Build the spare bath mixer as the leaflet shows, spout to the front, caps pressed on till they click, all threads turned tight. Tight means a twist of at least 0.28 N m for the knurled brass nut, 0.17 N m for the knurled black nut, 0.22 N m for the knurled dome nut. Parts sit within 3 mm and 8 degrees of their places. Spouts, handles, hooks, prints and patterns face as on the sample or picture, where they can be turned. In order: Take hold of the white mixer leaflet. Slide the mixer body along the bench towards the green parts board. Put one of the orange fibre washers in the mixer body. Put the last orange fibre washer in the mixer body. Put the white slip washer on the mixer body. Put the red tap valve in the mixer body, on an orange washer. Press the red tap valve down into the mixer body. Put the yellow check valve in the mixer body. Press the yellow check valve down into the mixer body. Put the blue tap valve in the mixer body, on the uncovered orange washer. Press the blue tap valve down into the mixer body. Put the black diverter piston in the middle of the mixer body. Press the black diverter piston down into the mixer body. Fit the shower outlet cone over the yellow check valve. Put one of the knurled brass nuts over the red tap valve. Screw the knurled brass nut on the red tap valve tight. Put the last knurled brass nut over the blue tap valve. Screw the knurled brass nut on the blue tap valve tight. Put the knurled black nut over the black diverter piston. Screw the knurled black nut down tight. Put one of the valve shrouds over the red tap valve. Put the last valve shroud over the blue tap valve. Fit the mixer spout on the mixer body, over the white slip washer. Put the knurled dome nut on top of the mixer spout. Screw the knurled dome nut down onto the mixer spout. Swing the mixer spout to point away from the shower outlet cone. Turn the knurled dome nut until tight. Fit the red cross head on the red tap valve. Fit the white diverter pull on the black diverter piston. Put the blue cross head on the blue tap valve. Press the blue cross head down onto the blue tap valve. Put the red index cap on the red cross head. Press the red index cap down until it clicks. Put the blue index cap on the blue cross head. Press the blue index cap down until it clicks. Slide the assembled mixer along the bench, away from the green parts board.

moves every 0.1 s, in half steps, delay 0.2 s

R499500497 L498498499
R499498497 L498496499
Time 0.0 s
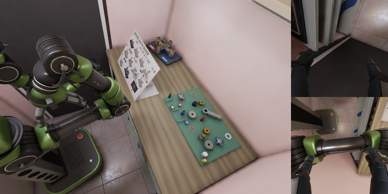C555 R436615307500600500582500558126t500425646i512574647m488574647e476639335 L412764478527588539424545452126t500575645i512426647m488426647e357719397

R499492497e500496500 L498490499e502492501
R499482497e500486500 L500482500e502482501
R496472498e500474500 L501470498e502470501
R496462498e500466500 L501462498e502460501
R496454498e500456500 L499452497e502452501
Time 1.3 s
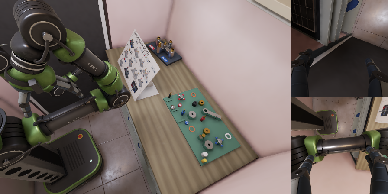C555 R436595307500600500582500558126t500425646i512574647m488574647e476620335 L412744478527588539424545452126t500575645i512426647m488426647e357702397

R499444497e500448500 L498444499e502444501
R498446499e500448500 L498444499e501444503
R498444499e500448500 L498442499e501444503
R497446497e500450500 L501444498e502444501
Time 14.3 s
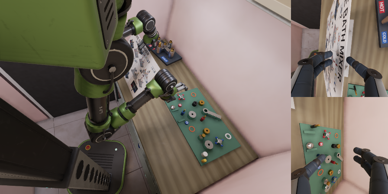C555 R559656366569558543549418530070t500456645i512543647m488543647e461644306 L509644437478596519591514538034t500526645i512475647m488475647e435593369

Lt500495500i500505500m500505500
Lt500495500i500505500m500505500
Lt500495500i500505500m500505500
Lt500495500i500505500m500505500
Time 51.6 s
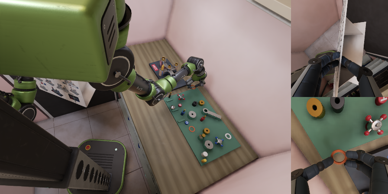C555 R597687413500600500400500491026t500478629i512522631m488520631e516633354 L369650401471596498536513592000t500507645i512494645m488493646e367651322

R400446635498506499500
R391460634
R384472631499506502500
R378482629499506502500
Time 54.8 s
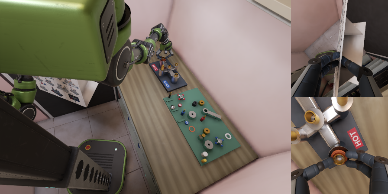C555 R548682468502600496400501499025t500479628i512521631m488520630e502609390 L369650401471596497536513592000t500507645i512494645m488493646e367651322

Rt500498500i500502500m500502500
Rt500497500i500503500m500503500
Rt500496500i500504500m500505500
Rt500495500i500505499m500506500
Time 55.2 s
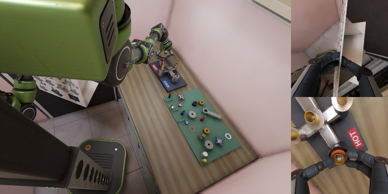C555 R548682468502600496400501499026t500478628i512522631m488520630e502609390 L369650401471596497536513592000t500507645i512494645m488493646e367651322

hold
Rt500497501i500502500
hold
R498496496
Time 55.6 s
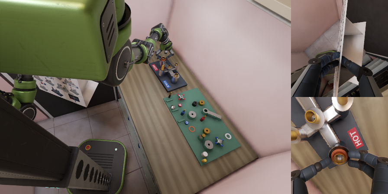C555 R548682468501600496400501499036t500473628i512527630m488526630e502609390 L369650401471596497536513592000t500507645i512494645m488493646e367651322

hold
R498494496
R500482493i500499500
R507456487
R527446465
R559456432
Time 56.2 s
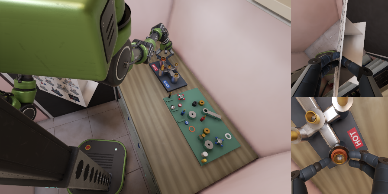C555 R548682468501600496400501499039t500472629i512528631m488527630e502609389 L369650401471596497536513592000t500507645i512494645m488493646e367651322

R588476396500502500500
R601490373
R604496363502504501500
R598498356
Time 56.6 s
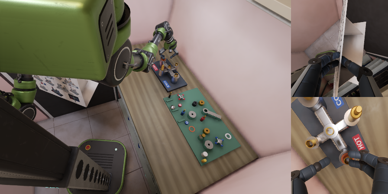C555 R558674457502600496400502499038t500472629i512527631m488527630e505622377 L369650401471596497536513592000t500507645i512494645m488493646e367651322

R592500352
R582502349500502500500
R575506345500502500500
R567508341500504500500
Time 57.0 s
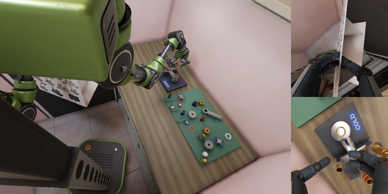C555 R573674437501600497400501501038t500472629i512527631m488527630e509630366 L369650401471596497536513592000t500507645i512494645m488493646e367651322

R560512338
R552514335500504500500
R543518334
R534520333502502501500
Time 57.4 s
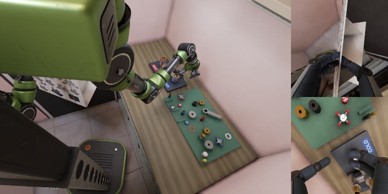C555 R585676411501600497400501502038t500472629i512527631m488527630e509638350 L369650401471596497536513592000t500507645i512494645m488493646e367651322

R524522330503502500500
R514524330503504500500
R505528329
R496532332500504500500
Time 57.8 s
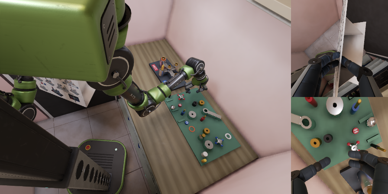C555 R592679384500600499400500504038t500472629i512527631m488527630e506644336 L369650401471596497536513592000t500507645i512494645m488493646e367651322

R487538333
R477544338500504500500
R472544357
R473540384
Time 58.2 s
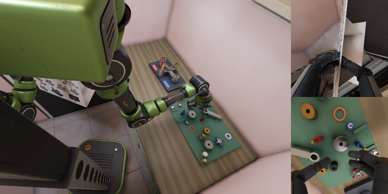C555 R592685356500600499400500506038t500472629i512527631m488527630e497648324 L369650401471596497536513592000t500507645i512494645m488493646e367651322

R480534419
R487530453
R492524477
hold
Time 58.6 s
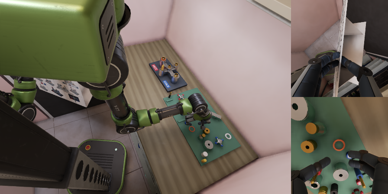C555 R588692335500600500400500507038t500472629i512527631m488527630e487650318 L369650401471596498536513592000t500507645i512494645m488493646e367651322

hold
hold
hold
R500516497
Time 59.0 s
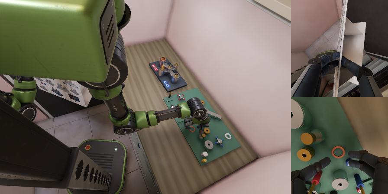C555 R587695332500600499400500507038t500472629i512527631m488527630e486651317 L369650401471596497536513592000t500507645i512494645m488493646e367651322

R500532497503502500500
R500544497
R500540497
R500528497
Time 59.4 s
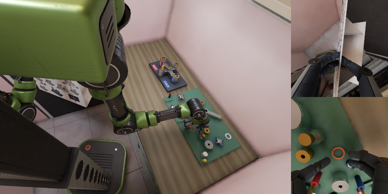C555 R588697332500600500400500507038t500472629i512527631m488527630e486651317 L369650401471596497536513592000t500507645i512494645m488493646e367651322

hold
hold
hold
hold
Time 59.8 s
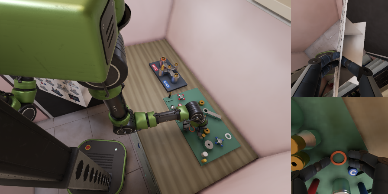C555 R588703332500600500400500508038t500472629i512527631m488527630e485651317 L369650401471596497536513592000t500507645i512494645m488493646e367651322

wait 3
R498502499
hold
R498500499t500504500i500496499m500496500
Rt500505500i500495499m500495500
Ri500495500m500495500
Rt500505500i500495500m500495500
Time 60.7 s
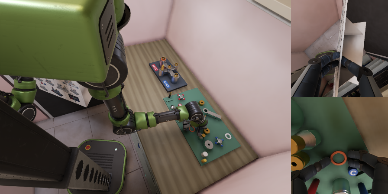C555 R588703332500600500400500508035t500473629i512525630m488525630e485651317 L369650401471596498536513592000t500507645i512494645m488493646e367651322

Rt500505500i500496500m500495500
Rt500501500i500499500m500499500
Rt500501499i500499499m500499499
Rt500503498i500497498m500497498
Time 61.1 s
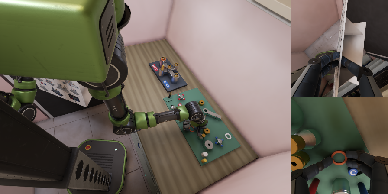C555 R588703332500600500400500508027t500477629i512521631m488521631e485651317 L369650401471596497536513592000t500507645i512494645m488493646e367651322

hold
Rt500504499
hold
hold
